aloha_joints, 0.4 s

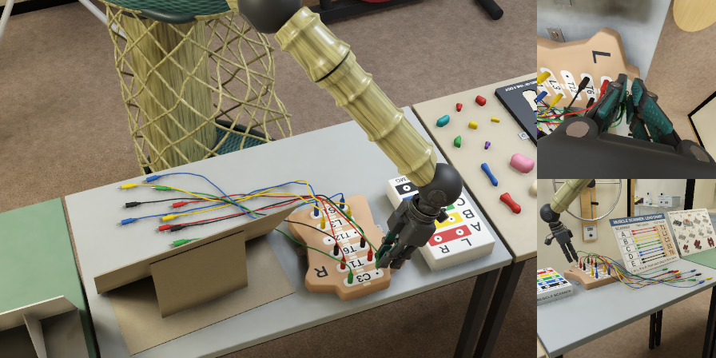R joints 107 30 19 67 128 64 -26, 821 -514 85, -26 -22 -94, 63 -78 1, 11. Torso joints 765. Camera 1132 -1499 1464, -35 57 -74, 86 50 -2
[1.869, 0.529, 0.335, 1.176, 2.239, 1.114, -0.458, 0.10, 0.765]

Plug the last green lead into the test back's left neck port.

[1.878, 0.512, 0.306, 1.207, 2.200, 1.065, -0.396, 0.00, 0.765]
